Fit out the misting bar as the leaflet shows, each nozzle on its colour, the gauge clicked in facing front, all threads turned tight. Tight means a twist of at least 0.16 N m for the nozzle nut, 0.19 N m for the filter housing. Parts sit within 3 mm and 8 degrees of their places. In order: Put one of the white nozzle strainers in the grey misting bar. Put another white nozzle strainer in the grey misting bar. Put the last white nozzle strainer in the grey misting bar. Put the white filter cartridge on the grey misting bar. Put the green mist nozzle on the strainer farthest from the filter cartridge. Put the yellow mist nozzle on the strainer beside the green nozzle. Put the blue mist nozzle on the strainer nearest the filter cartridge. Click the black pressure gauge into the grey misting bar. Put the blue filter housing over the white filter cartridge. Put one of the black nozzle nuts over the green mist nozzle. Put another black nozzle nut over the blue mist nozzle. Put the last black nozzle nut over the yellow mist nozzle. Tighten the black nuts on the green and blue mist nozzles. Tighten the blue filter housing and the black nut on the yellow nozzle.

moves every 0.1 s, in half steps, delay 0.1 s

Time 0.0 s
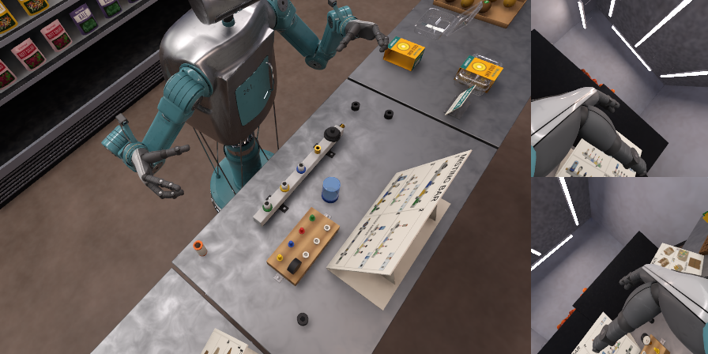C558 R432670360600494497496498400096t515488623i521606624m504606625e373740417 L549670457468493406408525529096t515512623i521394624m504394625e529745541

hold
R500498500
R500492500e498492502 L500502500e493498505
R498486500e495486503 Le484494509
R498480502e495480503 Le479488515
R500476502e495474503 L500502500e474486518
R500472500e493470503 Le472482521
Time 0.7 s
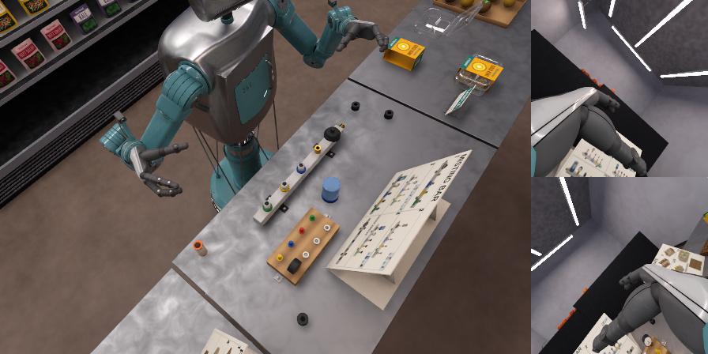C558 R431667360600494497496498400096t515488623i521606624m504606625e372737417 L549670457468492406408525529096t515512623i521394624m504394625e526744543

R500466500e493466503 Le469476523
R500462500e494462501 Le467472525
R500460500e494460501 Le467468527
R500460500e494458501 Le469466527
R500458500e494458501 Le471464527
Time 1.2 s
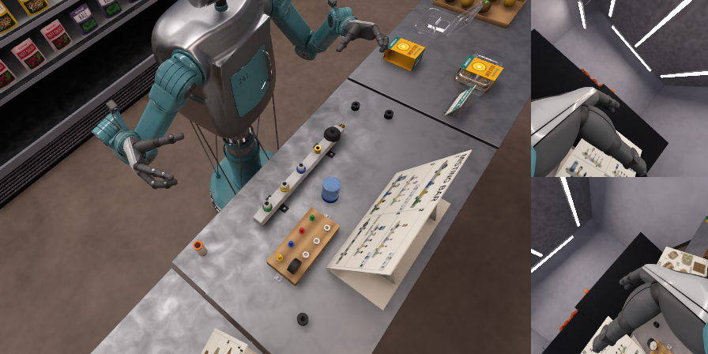C558 R431658360600494497496498400096t515488623i521606624m504606625e370727417 L549670457468492406408525529096t515512623i521394624m504394625e518737549

R500458500e496458499 Le475462528
R500460500e496460499 Le477460526
R502462500e498462500 L500500500e481462525
R502466500e498466500 Le486464524
R500470498e498470500 L500500500e488468520
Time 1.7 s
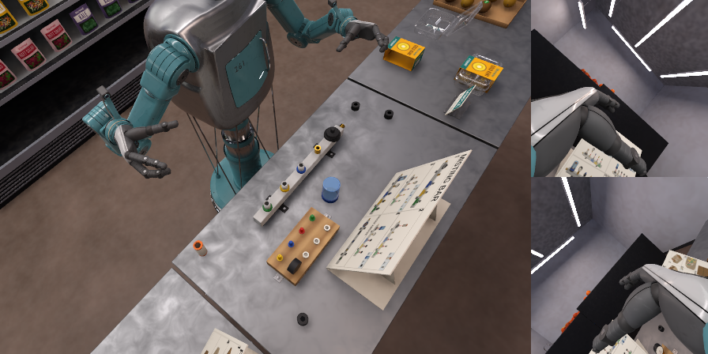C558 R431647360600494497496498400096t515488623i521606624m504606625e369716417 L549670457468492406408525529096t515512623i521394624m504394625e511727556

R500474498e498474498 Le491472515
R500480500e500480498 L500498500e494478513
R500486500e500486498 Le497484508
R500492500e500492498
hold
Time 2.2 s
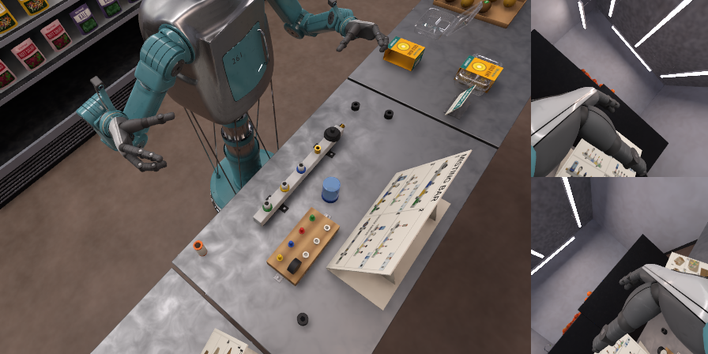C558 R431641360600494497496498400096t515488623i521606624m504606625e369710416 L549670457468492406408525529096t515512623i521394624m504394625e509720561

hold
hold
hold
B501496499
B503486494
B505471488
